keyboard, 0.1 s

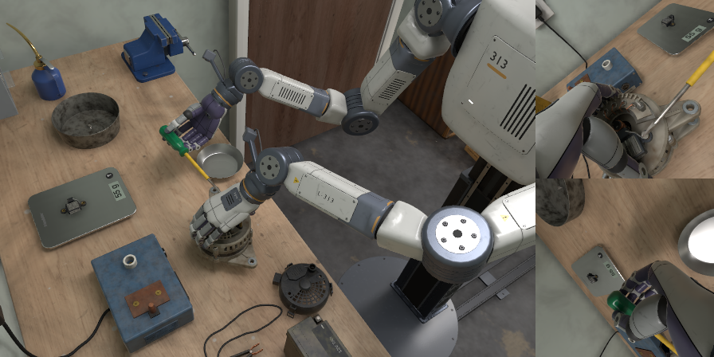R -182 748 747, -73 2 -68, -17 96 21, 19, tips 17 33 123, 21 68 125, 4 66 124, -13 65 122, -28 64 109. L -50 806 541, -4 99 14, 92 -1 40, 96, tips 19 23 119, 23 -108 123, 4 -106 126, -12 -103 123, -27 -96 107. Base. Camera 914, 5 77 64, 100 -6 0

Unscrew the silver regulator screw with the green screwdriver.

R> a4 s4 q2 x15
